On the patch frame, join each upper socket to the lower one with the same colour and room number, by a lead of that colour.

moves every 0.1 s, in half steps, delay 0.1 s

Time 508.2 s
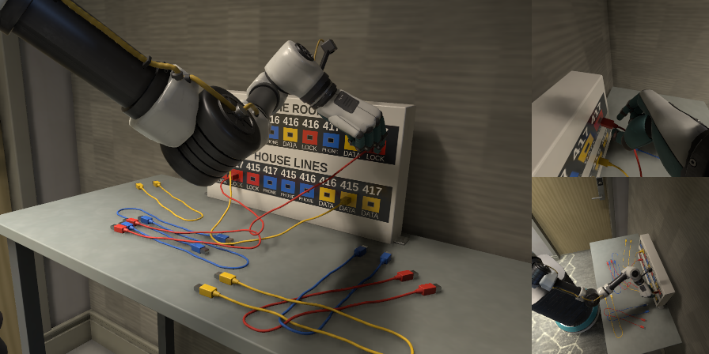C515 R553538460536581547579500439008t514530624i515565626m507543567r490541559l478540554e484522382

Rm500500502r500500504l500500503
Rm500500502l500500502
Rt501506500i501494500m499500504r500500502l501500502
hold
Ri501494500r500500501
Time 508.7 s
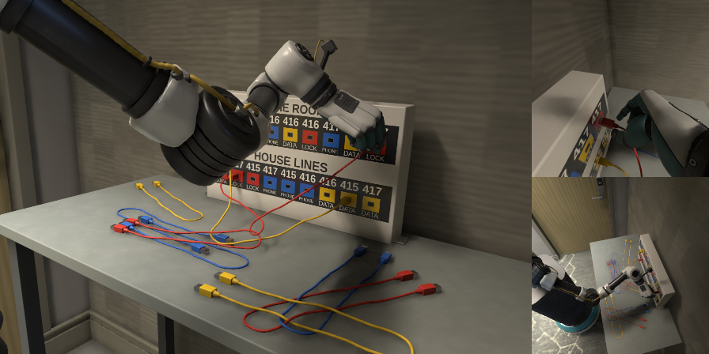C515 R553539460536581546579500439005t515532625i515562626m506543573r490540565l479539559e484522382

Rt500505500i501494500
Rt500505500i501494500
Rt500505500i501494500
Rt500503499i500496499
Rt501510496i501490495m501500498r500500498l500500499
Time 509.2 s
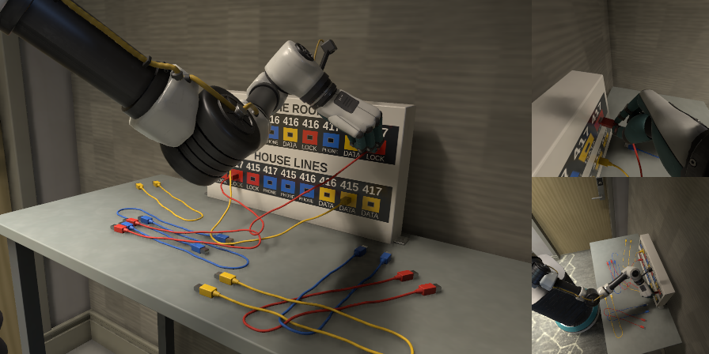C515 R553538460536581546579500439000t515537625i517556627m506543574r490540566l479539559e484522382

Rt501511496i501489495m501500497r500500497l500500497
Rt501509497i502492497
R500496503t501510498i502491498m500500497r500500497
R499496508m500500497r500500497l501501498
R502496514i501490497m500500497l501501498
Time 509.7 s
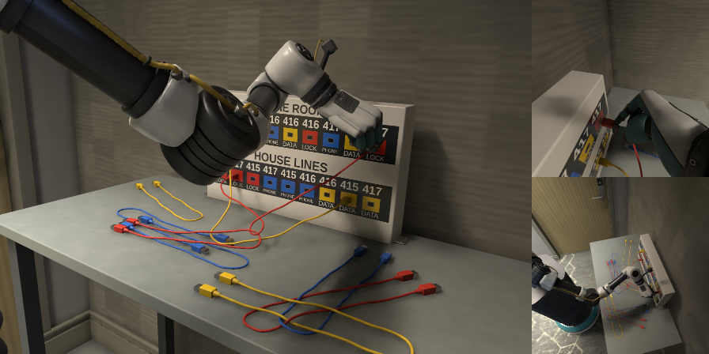C515 R553538461536581546579500438000t514538625i517554626m507543570r490540562l479539557e484522382

R503498519i501489496m500500497r500501498l500501498
R504500523t502510497m500501498
R505500527m500501500
R507500530
R507502533r500500501l501499501
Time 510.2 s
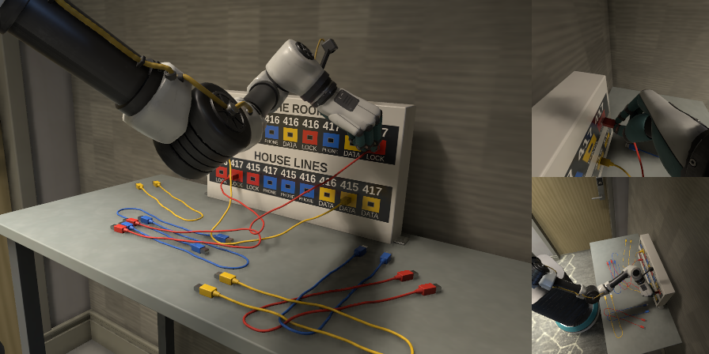C515 R553538462536581545578500438000t513540624i516556627m507544567r490541560l478541554e481521387

R505504527m500500501
R505504527
hold
hold
R505506519
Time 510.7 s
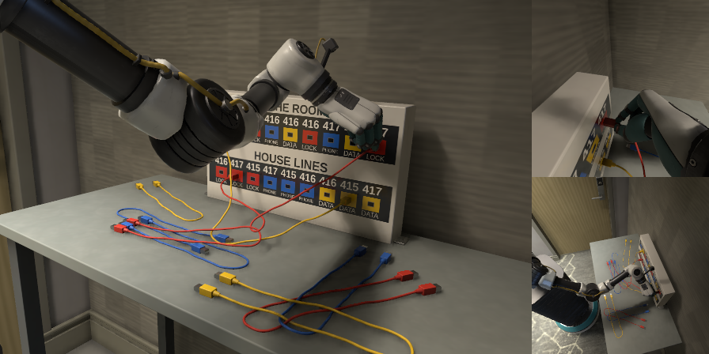C515 R554538463537582544578499437000t513541624i516557627m507544568r490541561l479540555e480520390

R506504511
R505504503
R502504499
R499504498
R496502498
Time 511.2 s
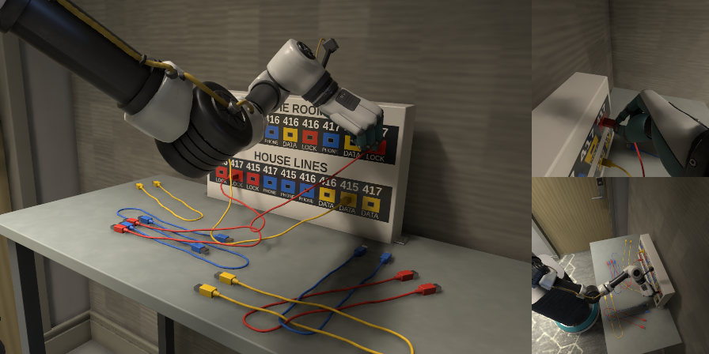C515 R554538462536581546579500438000t514540625i516555626m507544568r490541561l479540555e482521387

hold
hold
R496498501m500500501
R497492500t501504498i501494498m500499502r500500502l500500501
R496484498t501494499i500505499m500499504l500500502
R493476495t501487500i499513500m500500505l500499503
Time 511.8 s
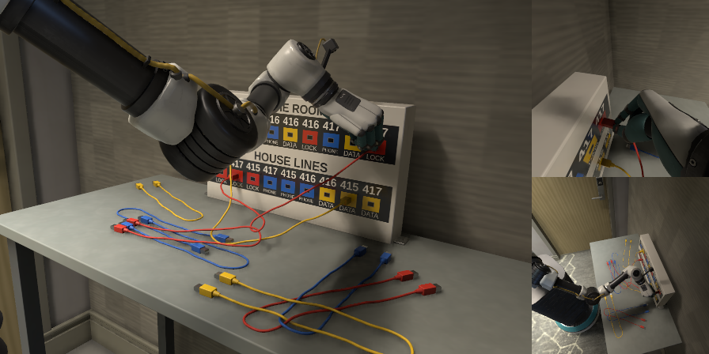C515 R554538462536581546579500439000t514539625i516555626m507544569r490541561l479540555e483521384

R493478495t500486501i498515500r500500502
R493484495i499510500l500500502
R496488498t500496500r500500502
R497492497l500500501
Rr500500502
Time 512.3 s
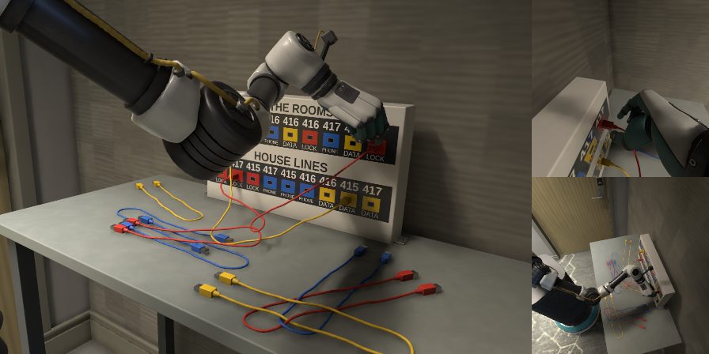C515 R553534461536581546579500439014t515526625i515567625m507544574r491541564l479539559e484520384

hold
hold
R483480486499498498500
R463464474496492498500
R434454471492480496500
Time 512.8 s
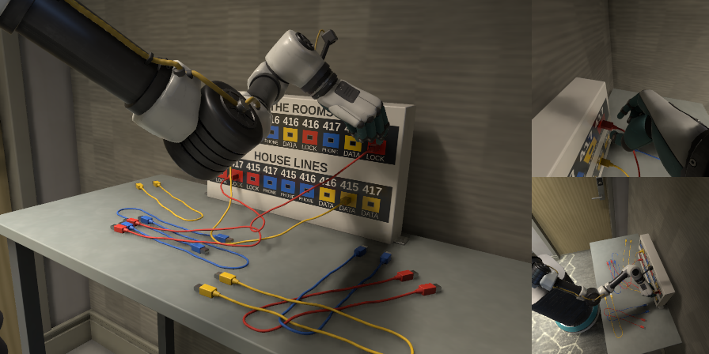C515 R552533460536581546579500439015t515526624i515567625m507544574r491541566l479539559e485520382

R413460476487470497500
R395478483482460497500
R387500490480454498500
R388522494482450500500
R391538497483448501500
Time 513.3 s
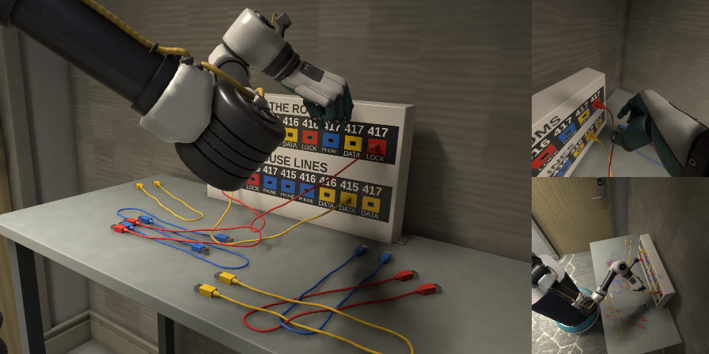C515 R530527455526585545592491463015t515526625i515567625m507544574r491541566l479539559e491519368

R397550498483448504500
R399560498485446507500
R403564500488446507500
R406566500489446509500
R408568499492446512500
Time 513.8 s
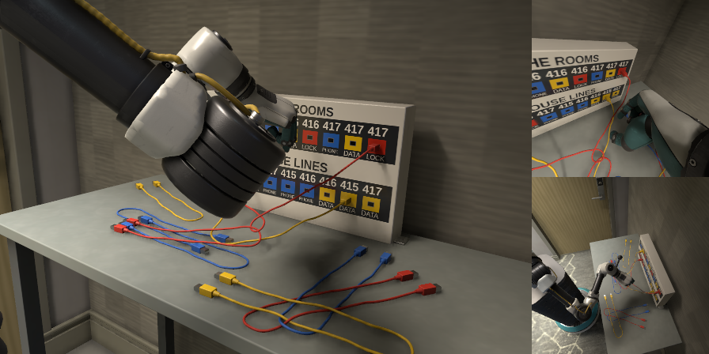C515 R504540454504592540599492509015t515526625i515567625m507544574r491541566l479539559e490523356

R408570496495446512500
R410572494497446513500
R408572493497446513500
R410570492500446513500
R413568489503448516500
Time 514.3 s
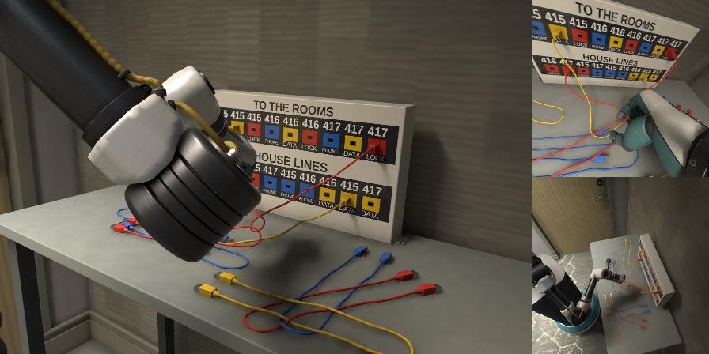C515 R480559452478593531584503553015t515526625i515567625m507544574r491541566l479539559e484530345

R423562489504454515500
R434554490506462513500
R451540491505472509500
R465526493505480506500
R480512498
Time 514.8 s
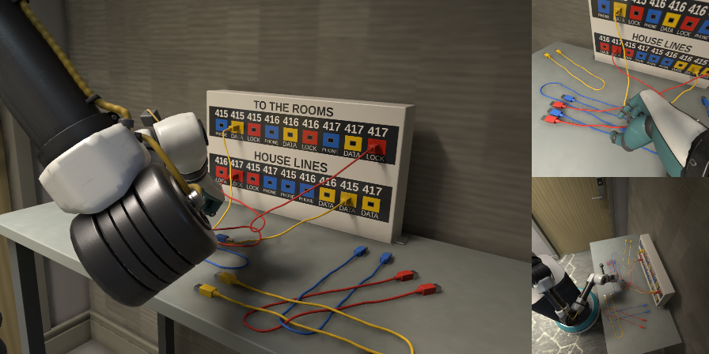C515 R462574449458588522559508581015t515526625i515567625m507544574r491541566l479539559e475536338

R492504499501496502500
hold
hold
hold
hold
hold
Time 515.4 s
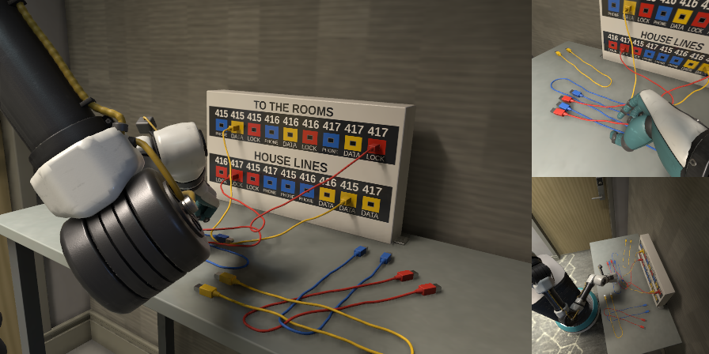C515 R459575448456587521554507584015t515526625i515567625m507544574r491541566l479539559e474536337

R498498504
R498500504
hold
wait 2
B499498497
B496492490
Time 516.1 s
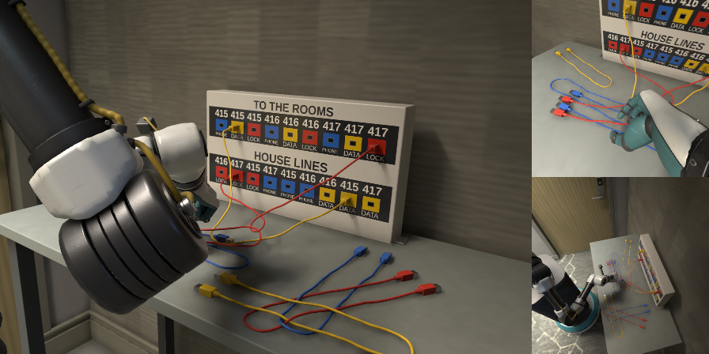C515 R460576449456587521555507583015t515526625i515567625m507544574r491541566l479539559e474537337

B492484479
B488476469
B485470462
B484467459
B484468459
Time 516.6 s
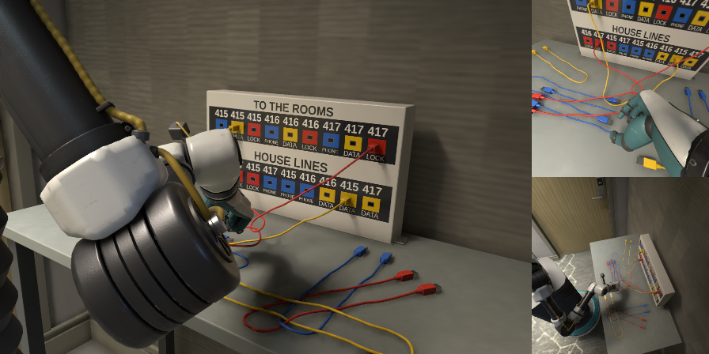C515 R480576435458587525562508578015t515526625i515567625m507544574r491541566l479539559e482536325

B486472462
B489477469
B492485479
B496493490
hold
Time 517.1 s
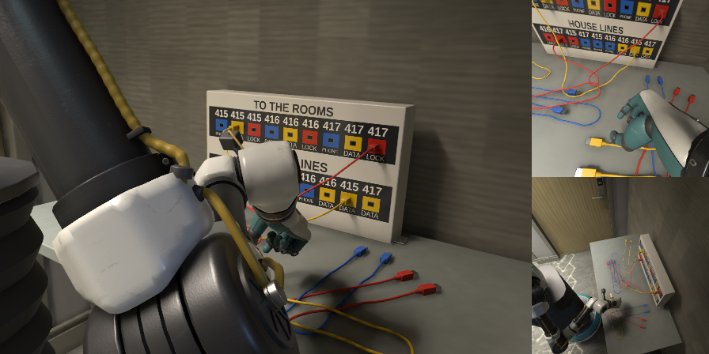C515 R501576417461587530571507570015t515526625i515567625m507544574r491541566l479539559e491537306

hold
hold
hold
hold
hold
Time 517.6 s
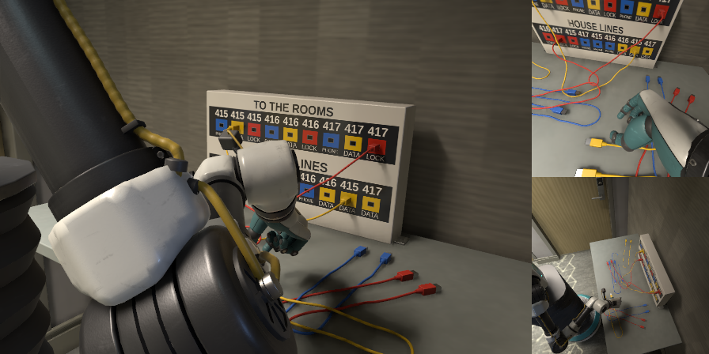C515 R501576418461587530571507570015t515526625i515567625m507544574r491541566l479539559e492537305

hold
hold
hold
hold
R478496503506490502500
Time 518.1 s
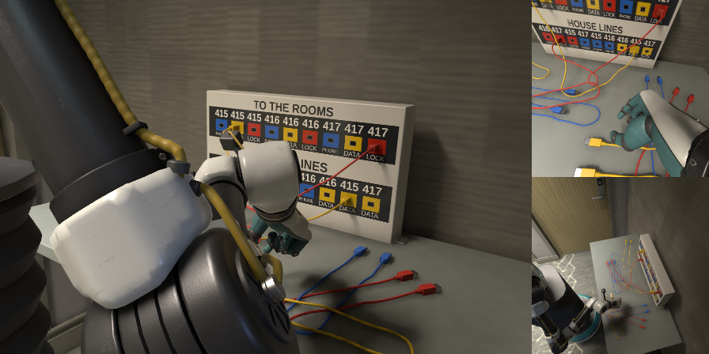C515 R501576418461587530571507570015t515526625i515567625m507544574r491541566l479539559e492537305

R456496504515480504500
R443504504519476505500
R446512503516478505500
R462522500512486504500
R479522501506492502500
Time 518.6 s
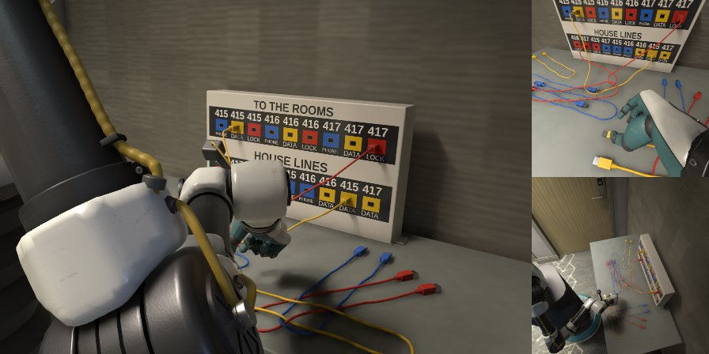C515 R490577418453582533558501581015t515526625i515567625m507544574r491541566l479539559e487539302

R492516501
R496506502
hold
hold
hold
R500514497499498502500
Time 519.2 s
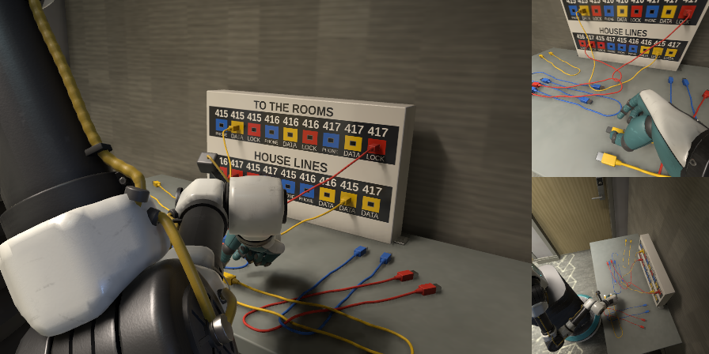C515 R489580418452581533557500582015t515526625i515567625m507544574r491541566l479539559e484540302

R499530494499496502500
R499536494500496500500
R498530499
R499516502
hold
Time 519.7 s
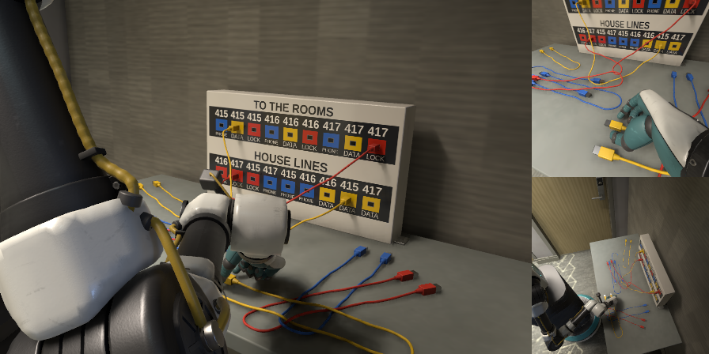C515 R489587417451581532555500584015t515526625i515567625m507544574r491541566l479539559e482541302

hold
Rt500506500i500495500
hold
Ri500495500
Rt500505500i501495500
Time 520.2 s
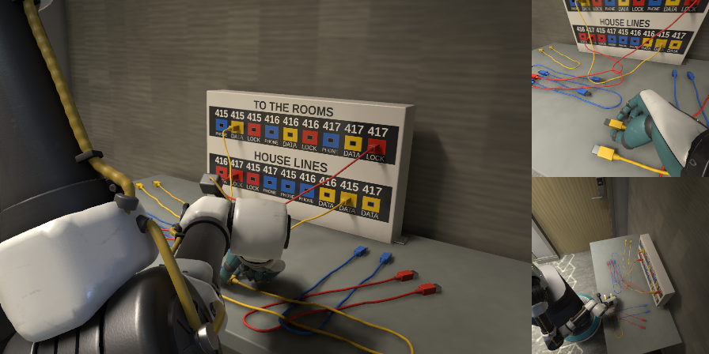C515 R489588417451581532555500584008t515530625i515563625m507544574r491541566l479539559e482542302

R496498502t500505500i501495500
Ri501495500
Rt500503499i500496499
Rt500510496i501489496m500500498r500500498l500500498
Rt502518493i503482492m500500497r499500497l501500497
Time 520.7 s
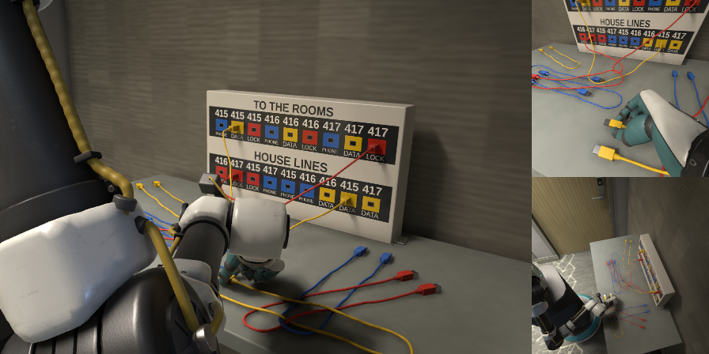C515 R489587417451581532555500584004t515533625i516560626m507544574r491541566l479539559e482542302

Rt502517494i503484494
R499494502t501511497i501491497m500500497r500500497l501501497
R502470501500502500500t501508498i501493498m500500497r500500497
R506446502497506500500m500500497l501501498
R518440506496522499500m500500497r500500497l500500498
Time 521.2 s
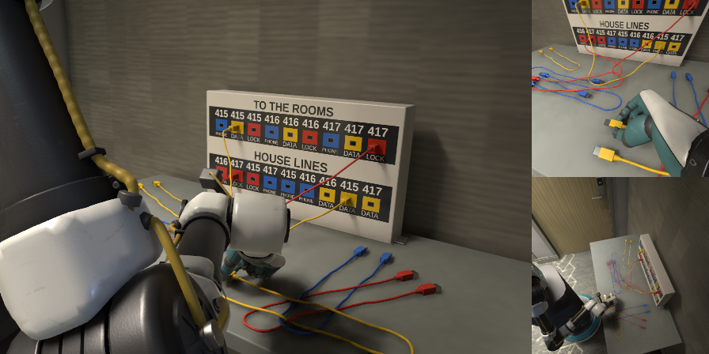C515 R489584417451581533556500583003t515534624i516559625m507544570r490541562l479540555e483541302

R530448511493538499500m500500497l500500498
R540460514493550499500t501510497i501491497m500500497r500501497l500500498
R544468512493556499500t501512496i501489496m500500497r500501497l500501498
R548474510496558499500t502514495i502487495m500500497
R547476509497558500500t502515495i502485495r500501498
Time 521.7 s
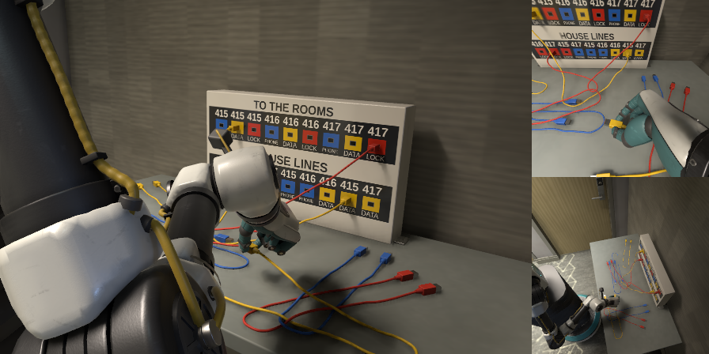C515 R499573419465583544582504557002t515534624i516559625m507544565r490541558l479540552e482542304

R547480509497560500500t502517494i503484494m500501498l500501499
R547480509498560499500t502519493i502482492r499501499
R547480509500560497500i503482492r499501499
R545482510500560497500i503482493
R546482513500560497500
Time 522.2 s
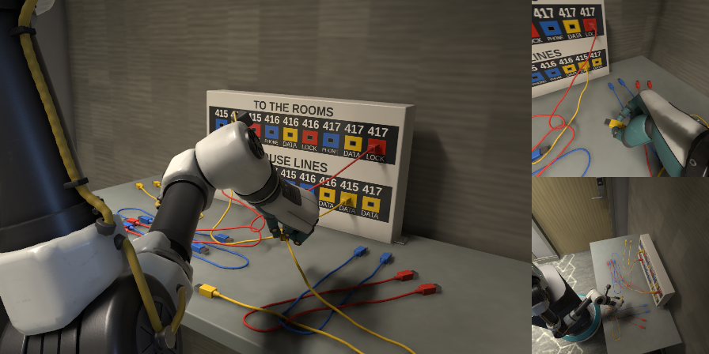C515 R513568421492583555600505508002t515535624i516559625m507545563r490543556l478542551e473549316

R548484517500558497500
R554486525500558497500
R560486537501558496500t502515495i502484494
R567490558502552494500t502517494i503483493
R573494575501544493500t502518494i503482493
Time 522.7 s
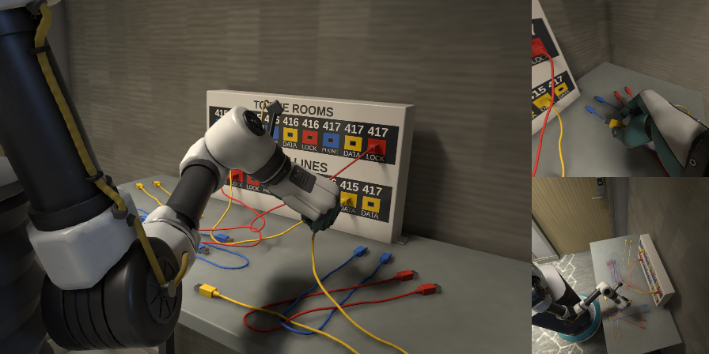C515 R528565428521583552591503459002t515535624i516559625m507545563r490543556l478542551e468551339

R575500589499530494500t502516494i503484494
R568504595500516497500t502518493i503482493
R562508592
R557508586500498500500
R546510567
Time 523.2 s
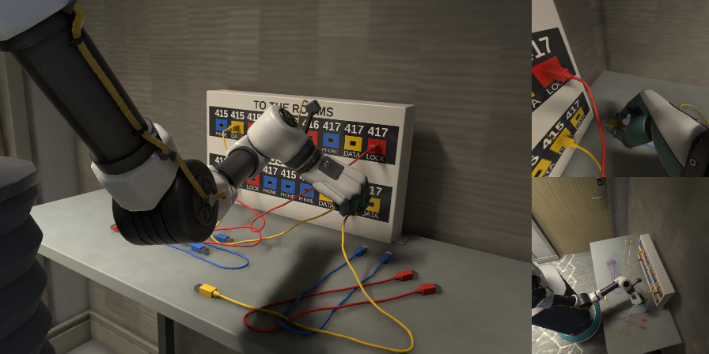C515 R547567450533582546581500442002t515535624i516559625m507545563r490543556l478542551e473539369

R534508550
R519506530
R510502516
R504502508t502516495i503484494
R502500504t501510497i502490497
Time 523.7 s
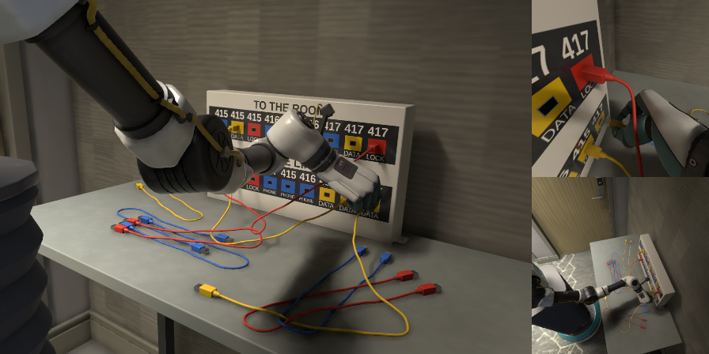C515 R554569461532582547582500443002t515535624i516559625m507545563r490543556l478542551e477528382

Rt500508498i501492498
hold
Ri501491497
hold
hold
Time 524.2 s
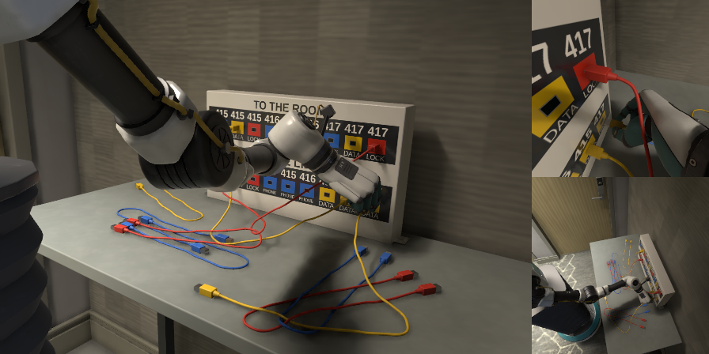C515 R554570461532582547582500443003t514534624i516559625m507545563r490543556l478542551e477527384

hold
hold
R498494496
hold
R498494496
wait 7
R498496503500502500500
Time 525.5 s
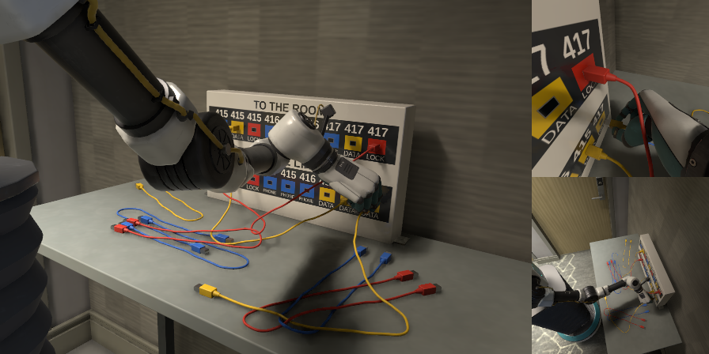C515 R554569461532582547582500443003t514534624i516559625m507545563r490543556l478542551e477527383

R498496506
R499494507
R500496503
R500494503
R500496503500502500500
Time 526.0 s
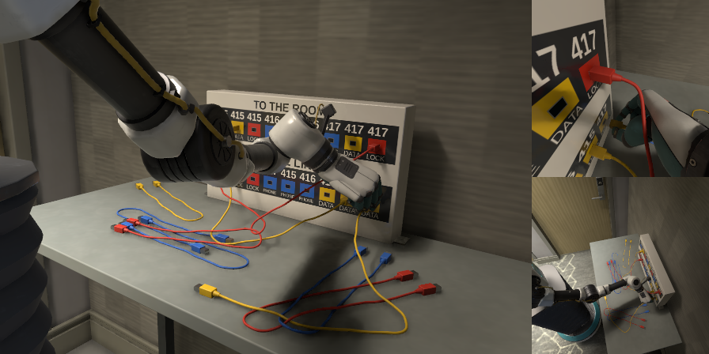C515 R555569462533582547582500443003t514534624i516559625m507545563r490543556l478542551e477525385

R501496506500506500500
R498496506500508500500
hold
Rt502511497i502489497
Rt502513496i502487496
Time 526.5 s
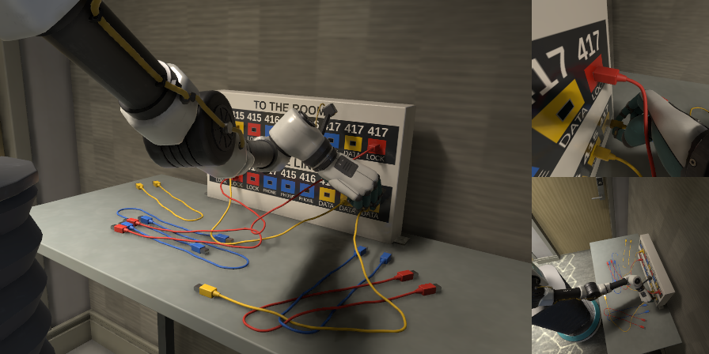C515 R555569464535582545579500439003t514534624i516559625m507545563r490543556l478542551e477521389

Rt503515495i503485495
Rt503517494i503482493
R499496504500504500500t503520493i503480492
R500496510500512503500i503480492
R499496514500512503500
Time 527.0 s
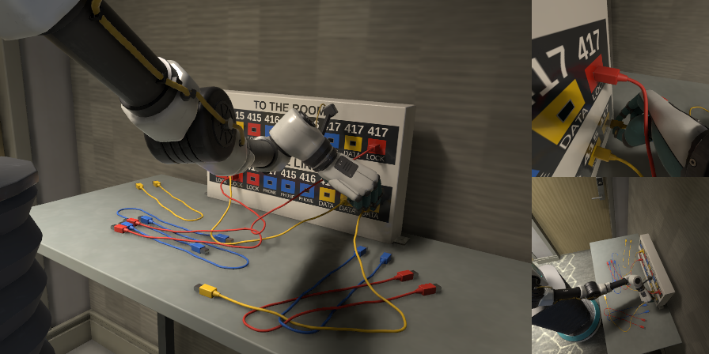C515 R555569464535582544578500438002t513535624i516559625m507545563r490543556l478542551e477520390

R500494516500508500500
R501496511500502500500
R498494509
hold
R498494506
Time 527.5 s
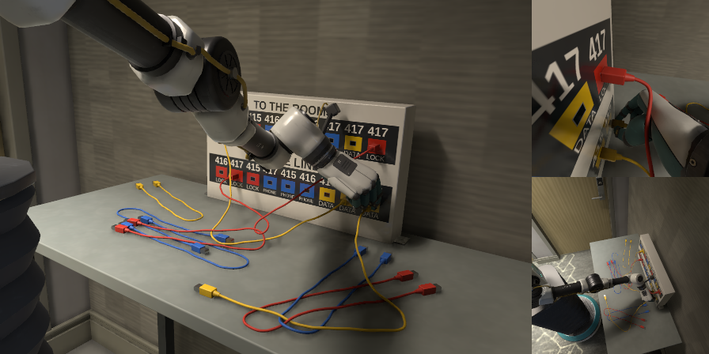C515 R556569465537583542575501433001t512537623i516561626m507545563r490543556l478542551e478504399

hold
Rt505517494
Rt505511496i503484494m500500502r500499502l500499501e497516490
R496496502t504501500i501495498m499499506r500499503l501498505
R494496495t503493501i499503499m500497508r500498508l500499506
R488498486t503492501i499503499m500499508r500499505l501498507
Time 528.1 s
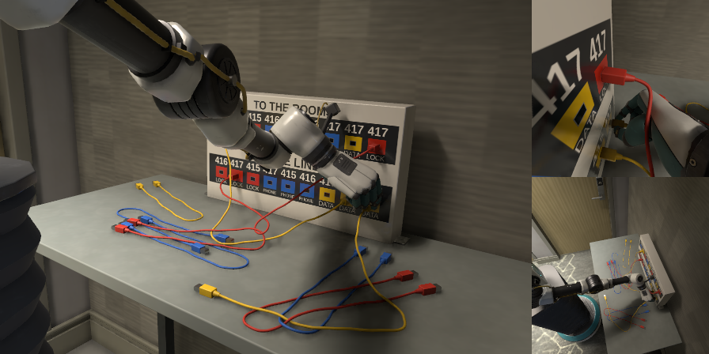C515 R556569465537583542575501434001t512537623i516561626m507545565r490542558l478541552e478508397

R484498475t503492501i499503500m500500505
R482498471i499502500m499501503r500500502
R487494477t500499500m499500502
R493496489m500500502r500500502
Ri500499500r500500502
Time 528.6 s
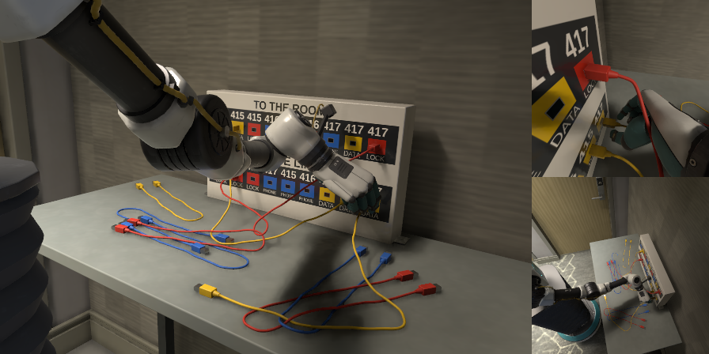C515 R553570461536583543575501434011t516528625i515565625m506544573r490541564l479539559e476523388

hold
hold
hold
hold
Rt500505500i501496500
hold
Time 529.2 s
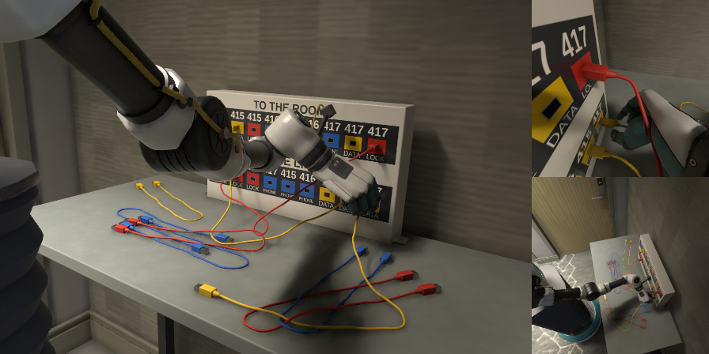C515 R553570461536583543575501434010t515528624i515564625m506543574r490541566l479539559e476523388

Ri500496500
Rt500504500i500496500
Rt500504500i500496500
Rt500504500i501496500
Rt500504500i501496500
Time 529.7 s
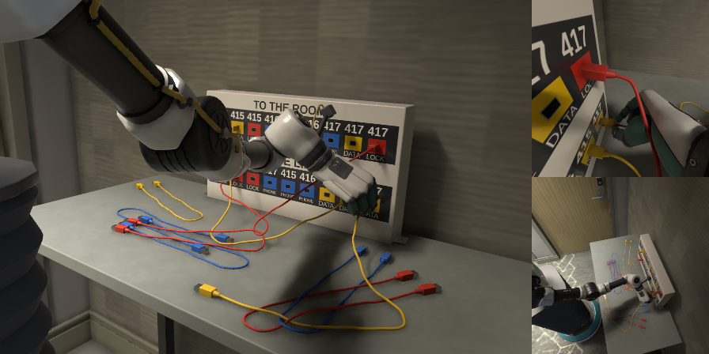C515 R553570461536583543575501434001t515535624i516559625m506544574r490541566l479539559e476523388

Rt500501500i500499500
Rt501507498i501493498m500500499r500500499
Rt501510497i501490497m500500497r500500497l501500497
R499496502t501510497
R499496507m500500497r500500497
R500496513t502510497i502490497m500500497r500500497l501501497
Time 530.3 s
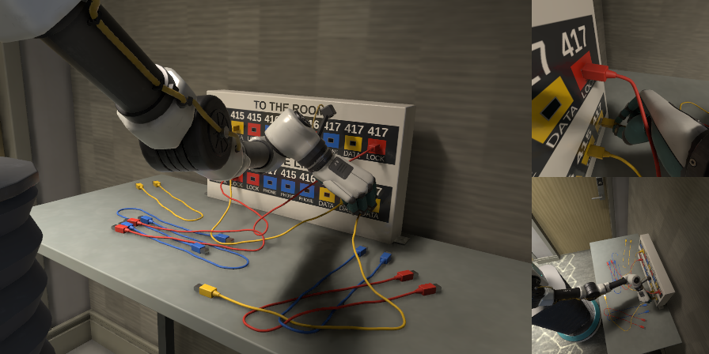C515 R553570461536583542575501434000t514538624i516556626m506544572r490540563l479539557e476522388

R502496517t502512496i502487495m500500497
R502496520t503514495i503485494m500500497r500500497
R504496524t504515495i503482493m500500497r500501497l500500498
R506496531t504517494i503480492m500500497l500500498
R507494533t505518493i504478491m500500497r500501497
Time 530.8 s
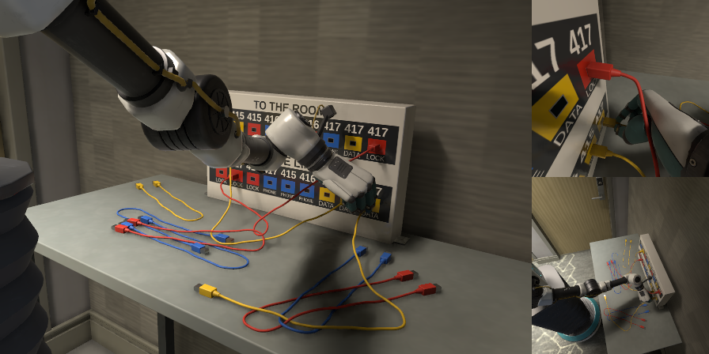C515 R553570462537583541574500433000t512541623i516558626m507544567r490541559l479540553e476516393

Rt505515494i504479492m500500497l500501499e509422540
R503498525t505515494i504477491r500501498
Rt505515494i504476490m500501498l500501499
hold
Rt502514495i499477491r499501499l500501499
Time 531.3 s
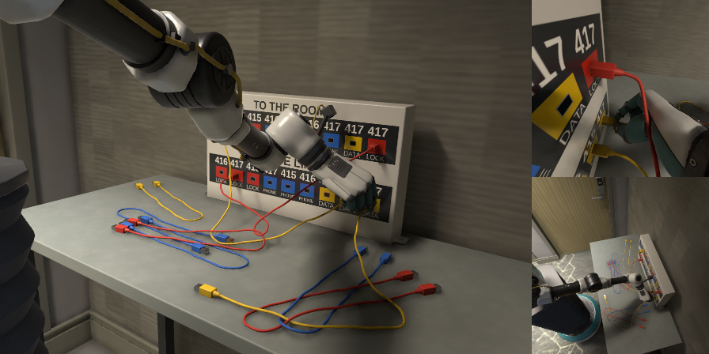C515 R553570463537584540573500432000t515543623i520559627m507544564r490542556l478541552e477504399

R508494529
R510496523504494498500e499538482
R507496511t503515494i502476490e497578459
R506496502
R504496498
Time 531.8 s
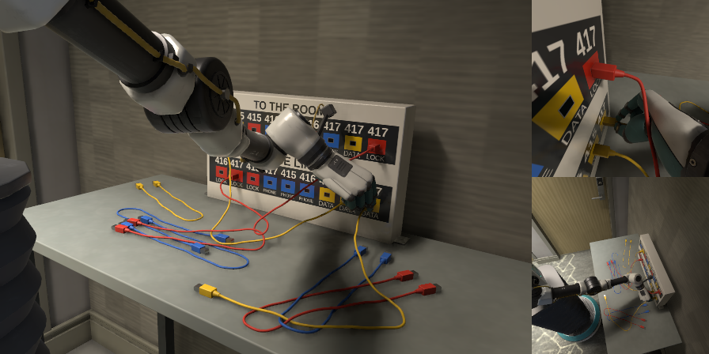C515 R553570463537583541574500433000t514543623i518559627m507545563r489543556l478542551e477511396

R502496497
R500496497
hold
hold
Rt502517492i500477490m500500499
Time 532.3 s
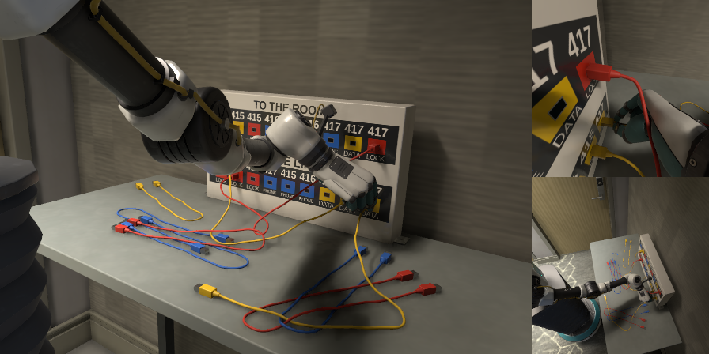C515 R553570462537583542575501434000t516541624i520557626m507545563r489543556l478542551e476520390

hold
hold
Rt503512496i503485495
Rt502507498i501491497m500500502r500500501l501500501
Rt502506499i501492498r500499502
R497494498t502502499i501496498m500501503r500500503
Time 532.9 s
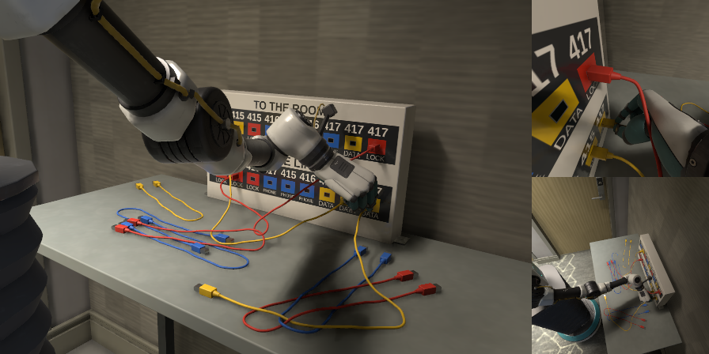C515 R554570462537583542575501434000t514540624i516556626m507545563r489543556l478542551e476520390

R497490498t502494500i500504499m500500504r500499504l501498505
R495482496t501488500i499511499m500499505r500498507l500499504
R494474495t501487501i499512500m500498508l501498506
R492476494t500490500i499509500r500499505l500499504
R494482495
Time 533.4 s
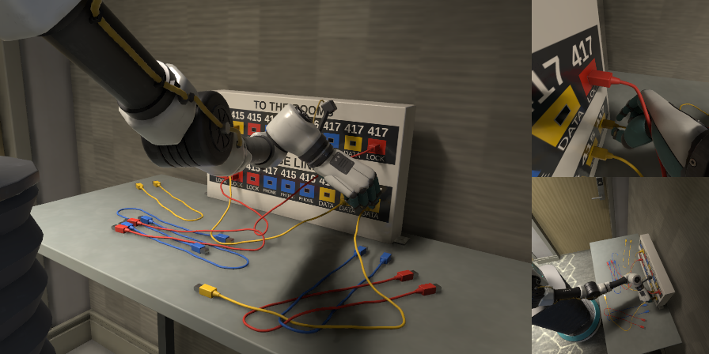C515 R553567462537583542575501434009t515530624i516565625m507544570r490540563l479540556e476521389

R495488496t500498500m499500502l500500502
hold
hold
R488494486
R478492470t500501500
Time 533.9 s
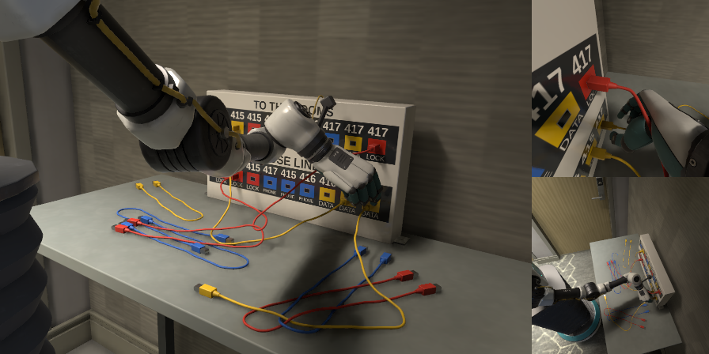C515 R553565461537583542575501434016t515524624i515568625m506543574r490540566l479539560e476522388

R466492453
R459488442
R452484429
R447482422500498500500
R447484415500488500500
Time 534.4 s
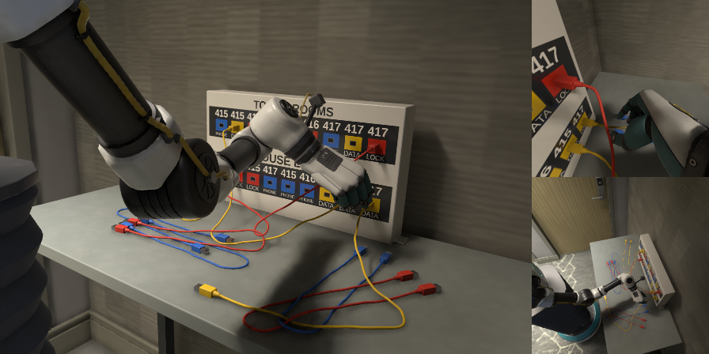C515 R545563450537583543575501434015t515525624i515568625m506543574r490540566l479539560e473536375

R450492415498476499500
R449500426497462500500
R442508441497450500500
R439512454499444502500
R439516462499444502500
